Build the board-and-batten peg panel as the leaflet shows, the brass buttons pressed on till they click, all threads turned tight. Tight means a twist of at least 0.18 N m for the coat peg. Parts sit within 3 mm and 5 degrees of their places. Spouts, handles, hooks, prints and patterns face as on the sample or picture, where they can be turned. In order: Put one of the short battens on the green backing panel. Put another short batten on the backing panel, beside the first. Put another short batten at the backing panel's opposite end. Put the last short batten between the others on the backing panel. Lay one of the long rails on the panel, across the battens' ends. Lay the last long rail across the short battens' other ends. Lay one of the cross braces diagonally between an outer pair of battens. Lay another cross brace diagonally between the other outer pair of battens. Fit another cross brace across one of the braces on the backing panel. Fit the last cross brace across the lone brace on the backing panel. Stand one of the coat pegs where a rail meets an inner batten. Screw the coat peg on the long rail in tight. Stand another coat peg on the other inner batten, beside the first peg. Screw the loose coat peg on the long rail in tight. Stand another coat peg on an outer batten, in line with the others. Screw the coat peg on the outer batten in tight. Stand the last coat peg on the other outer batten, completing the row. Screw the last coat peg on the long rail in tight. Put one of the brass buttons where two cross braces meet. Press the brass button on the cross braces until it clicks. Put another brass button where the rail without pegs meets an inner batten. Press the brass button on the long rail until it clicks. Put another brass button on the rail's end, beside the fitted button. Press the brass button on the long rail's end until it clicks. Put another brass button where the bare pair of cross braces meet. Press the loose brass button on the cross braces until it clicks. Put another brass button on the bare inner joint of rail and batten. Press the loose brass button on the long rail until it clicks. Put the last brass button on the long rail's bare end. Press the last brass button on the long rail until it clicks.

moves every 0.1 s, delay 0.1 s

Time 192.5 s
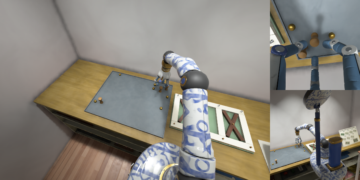C551 R553669402500600500448500585039t500473647i524514647m476514647e557582324

R501504500500500501500
R502508501
R502511502
R501513501
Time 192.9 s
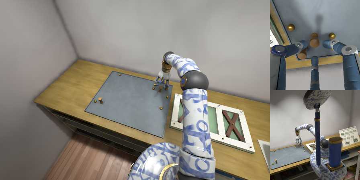C551 R553671402499600500448499586039t500473647i524514647m476514647e557583324

R501515500
R500516500t500503500i497499500m503499500
R500512500t500509500i492496500m508496500
R500507500500500500500t500507500i494497500m506497500
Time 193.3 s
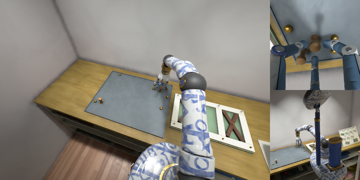C551 R553677402499600500448499586039t500473647i524513647m476514647e557587326

R500504500t500504499i494496498m506496498
R500503500t500502500i498499500m502499500
Rt500501500i499499500m501499500
Rt500505498i494497498m506497498
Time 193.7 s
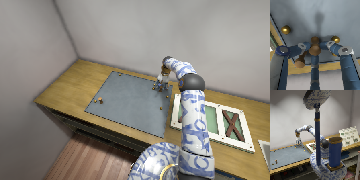C551 R553679402499600500448499586025t500480646i518510646m482510646e557588326

Rt500509496i488493494m511493494
Rt500511495i486492493m514492493
hold
hold
hold
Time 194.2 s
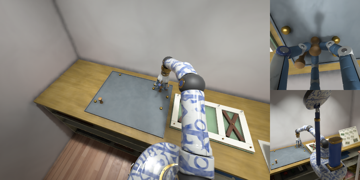C551 R553680402499600500448499586023t500481646i517510646m483510646e557588326

hold
R500501500
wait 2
R501492499
R504482498500499500500
R510473496500496500500
R517468494500493500500
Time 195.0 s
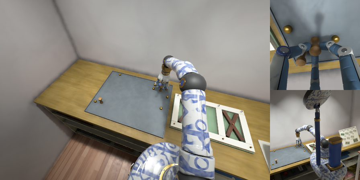C551 R554676402499600500448500585022t500481646i517510646m483510646e558586325

R527468490500490500500
R536470486500486500500
R543473483500484500500
R545478483499483500500
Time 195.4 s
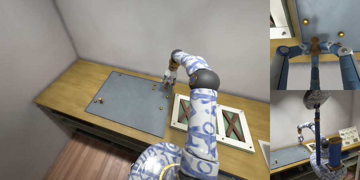C551 R565663398499600501436499577022t500481646i517510646m483510646e564577320

R546483482499483500500
R547486482500482500500
R548489481500482499500
R547491481500482499500
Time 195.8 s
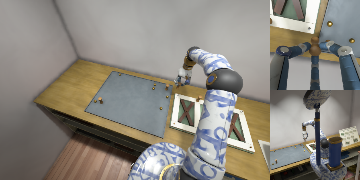C551 R584655391499600500418499558022t500481646i517510646m483510646e574571313

R547493482500482500500
R547494482500482500500
R547497482500482500500
R547499482500482500500
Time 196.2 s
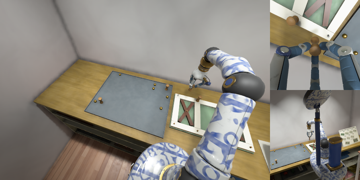C551 R604652383499600501406499534022t500481646i517510646m483510646e584570306

R547500482500482500500
R548502482500482499500
R547503482500482499500
R547505482500482500500
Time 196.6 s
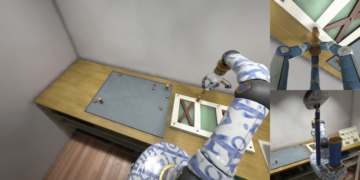C551 R625652375499600501400499508022t500481646i517510646m483510646e594573302

R546508482501482500500
R546511482501482500500
R543515483500483500500
R538520485500485499500
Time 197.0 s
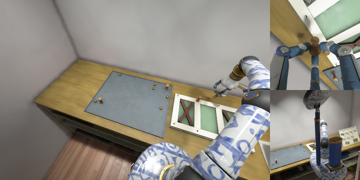C551 R645655368498600501402498481022t500481646i517510646m483510646e603582299

R527522490500489499500
R516521494500494499500
R507515498
R502507499
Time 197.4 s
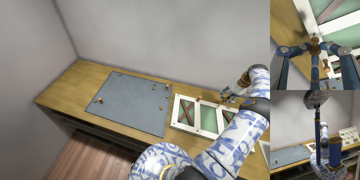C551 R656663363497600501406498465022t500481646i517510646m483510646e608592299

hold
hold
hold
R500500501
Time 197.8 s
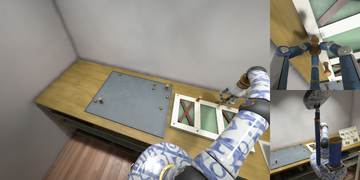C551 R658666363498600501406499465022t500481646i517510646m483510646e609593299

hold
hold
hold
R500502500
R500504500
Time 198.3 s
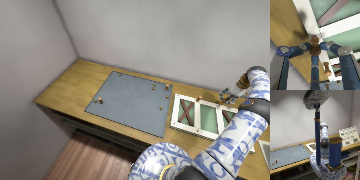C551 R658666363498600501406499465022t500481646i517510646m483510646e609593299

R500505500499499500500
R500506500
R500506500
R500506500
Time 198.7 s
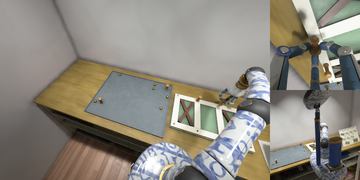C551 R658668363498600500407498464022t500481646i517510646m483510646e609595300

R500505500
R500505500
R500505500
R500506500
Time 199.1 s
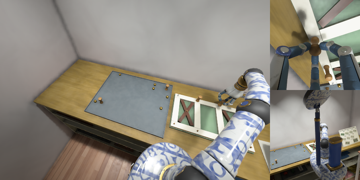C551 R658671363498600500407498464022t500481646i517510646m483510646e609596300

R500506500i486493493m512492494
R500505500
hold
R500501500
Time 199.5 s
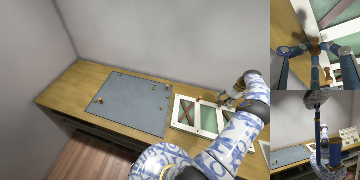C551 R658673363498600500407498464022t500481646i517510646m483510646e609597300

R500500500
hold
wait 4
R500500500500523500500t500513494i483490490m516490491
R500500500499547500500t500514494i482490490m517489490
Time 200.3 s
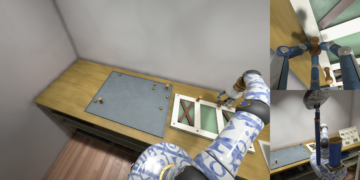C551 R658673363498600500406498467022t500481646i517510646m483510646e609597300

R500500500499556500500
R500500500499557500500m517489490
R500500500499557500500
R500500500499557500500
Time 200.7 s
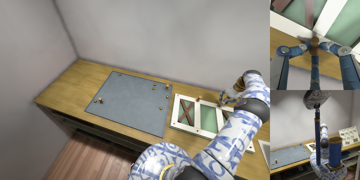C551 R658674363498600500411498546022t500482646i517510646m483510646e608596302

R500500500499557499500
R500500500499557499500
R500500500499556500500
R501500500500556500500
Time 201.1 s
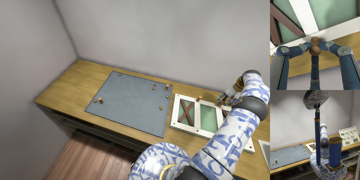C551 R658674363499600499475500597022t500482646i517509646m484510646e606596303

R500500500500557500500
R500500500499556500500
R501500500499556500500
R500499500499556499500
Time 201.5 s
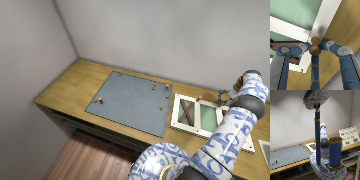C551 R658674363498600499555502584022t500481646i517509646m484510646e605595305

R500500500499557499500
R501500500500557500500
R501499500500557500500
R500499500499557500500
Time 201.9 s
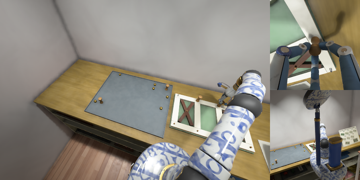C551 R658674363498600500599502516022t500481646i517509646m484509646e603595306

R500500500499557499500
R500500500499557499500
R500499500499556500500
R501499500499555500500t500511495i486494493m512492494
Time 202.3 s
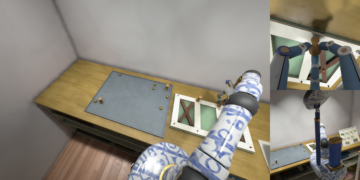C551 R658674363498600500578501437022t500481646i517509646m483510646e601595308

R500500500499545499500t500504498i495498498m504497498
R500500500500531499500t500499500i501500500m500501500
R500500500500504500500i501500500m499501500
R500500500500479500500t500498500i502501500
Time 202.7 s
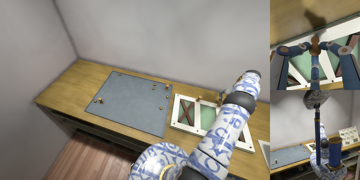C551 R658674363498600500533501406025t500480647i518510646m482511646e600596309

R500500500500460500500t500498500i502501500m499501500
R500500499501449500500t500494500i505503500m496503500
R501500499501445501500t500494500m495504499
R500499500500445501500m496502500
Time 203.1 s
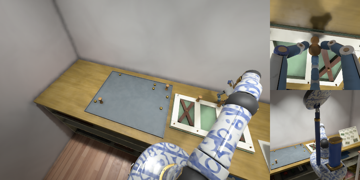C551 R658674363498600500581501442032t500476647i521512646m479512646e601595308

R500500500500444500500
R500500500501444500500i501501500
R500500500501444501500
R500500500501444501500
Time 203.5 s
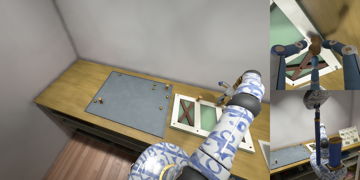C551 R658674363498600500598502521039t500472647i524513646m476514646e603595307

R500500500501445500500
R500499500501444500500
R500499499500445500500
R500500499500445500500
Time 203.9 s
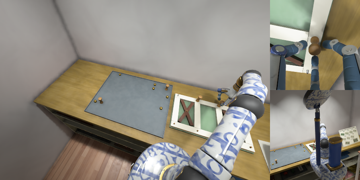C551 R658674363498600500552501585039t500472647i524514646m476514646e604595305

R499500500501444500500
R500500500501444501500
R501500500500445500500
R500500500500445500500
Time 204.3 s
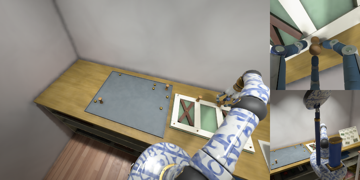C551 R658674363498600500473500596039t500472647i524514646m476514646e606596304

R499499500501444500500
R500500500501445501500t500503500i498499500m502499500
R500500500501444501500t500508500i493496500m507496500
R500500500501448500500t500512500i490494500m510494500
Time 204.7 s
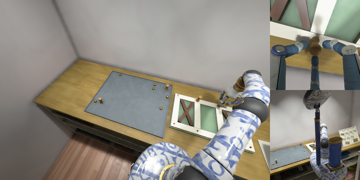C551 R658674363498600500416499554038t500473647i524514646m476514646e607596302

R500499500501467500500t500502499i497498499m503498499
Rt500507497i491495496m509495496
R500500500t500512494i485491491m516492491
Rt500515494i482489490m519490490
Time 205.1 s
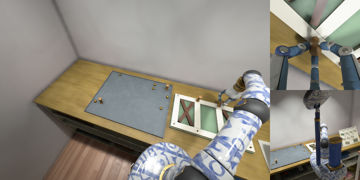C551 R658674363498600500400498508024t500481646i518511646m482510646e608597301

R500499500500504499500t500513494
R500499500499523499500i483489490
R500499500499544500500
R500499499499554500500
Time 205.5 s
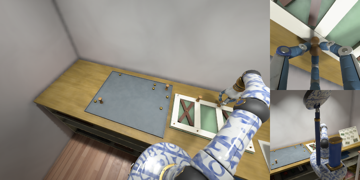C551 R658674363498600499405499530022t500482646i517510646m484510646e607596302

R500499499499556500500
R500499500499556500500e498500500
R500499500499557499500
R500499500499557499500
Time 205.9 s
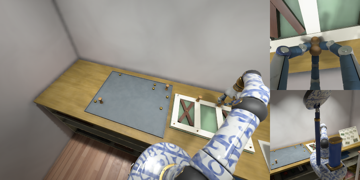C551 R658674363498600499448499586022t500482646i518509646m484510646e606597303

R500499500500557500500
R500499500500556500500i481492490m515490491
R500499500499557500500
R500499500499557500500
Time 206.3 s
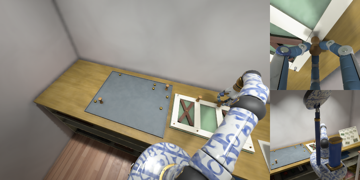C551 R658674363498600500539501592022t500481646i518509646m485510646e605596304

R500499500499556499500
R500499500499557499500
R500499501499557500500
R500499501500556500500
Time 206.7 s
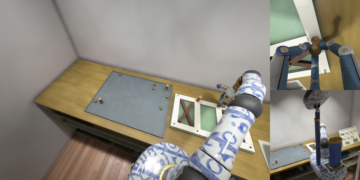C551 R658674363498600499591502542022t500481646i518509646m484509646e603596306

R500499500500556499500
R500499500499557499500
R501499501499557500500
R501499500499557500500
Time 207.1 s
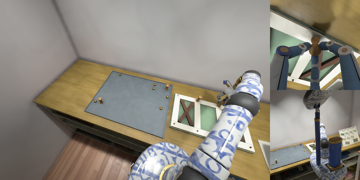C551 R658674363498600500592502462022t500481646i517509646m484509646e602595307

R500499500499556499500
R500499500499557499500
R500499500500555499500t500510495i487494493m513493493
R500499500500545500500t500503499i495498498m504497498
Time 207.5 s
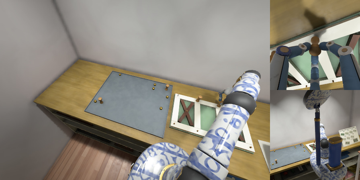C551 R658674363498600500523500403022t500481646i517509645m483509646e600596309

R500499500499530500500t500499500i501500500m499500500
R501499500499504500500t500498500i501500500m499500500
R500499500500478500500t500498500i501501500m499500500
R500500500501459500500t500498500i502501500m499501500
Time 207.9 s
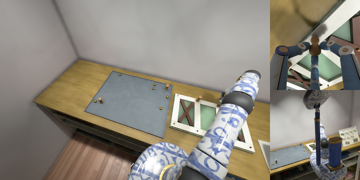C551 R658674363498600499492499400026t500479646i518510646m481510646e600597310

R500500500501449500500t500495500i504503500m496503500
R500500499501445500500t500495500i504503500m496504500
R500500499501444501500
R500500500500443501500t500498500
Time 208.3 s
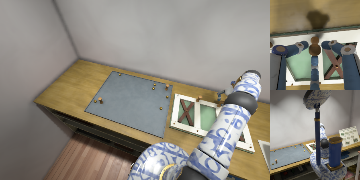C551 R658674363499600500557501418034t500475646i521512646m478512646e601595308

R500500500500444500500i501500500
R500500500501444500500
R500499499501444501500
R500500500501444501500
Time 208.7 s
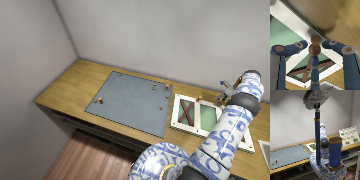C551 R658674363498600500600502498038t500473646i523513646m476514646e602596307

R500500500501444500500
R500500499501444500500
R500500500500445500500
R500500500500444500500
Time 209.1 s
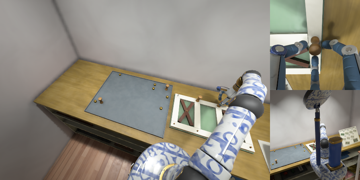C551 R658674363498600500570501572038t500473646i523513646m476514646e604595305

R500500500501444500500
R500499499501443501500
R500499500500444500500
R500500500500445500500
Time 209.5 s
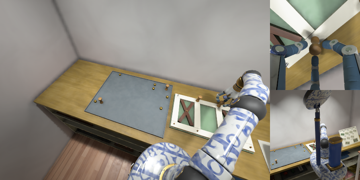C551 R658674363498600500504500600038t500473646i523513646m476514646e605596304

R499500500501444500500
R500500500501444501500
R500499500501445500500t500502500i499499500m502499500
R500500500501444500500t500507500i494497500m507496500
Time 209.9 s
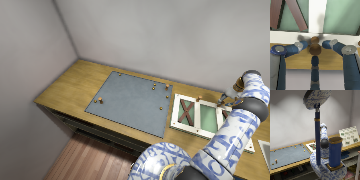C551 R658674363498600500429499571038t500473646i523513646m476514646e607596303

R500499500500447500500t500511500i491495500m510494500
R500500500500468500500t500501500i499500500m502499499
R500500500500488500500t500505498i493496497m508495496
Rt500510495i486492493m514493492
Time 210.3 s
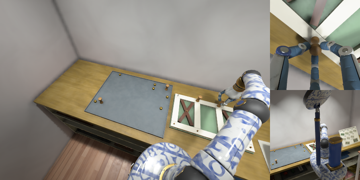C551 R658674363498600500400498508026t500479646i519511646m482510646e608597302

Rt500512495i485491492m516491492
R500500499500504500500t500508496i488493494m512493494
R500500500500523500500m512493494
R500500500500544500500t500508496m513493494
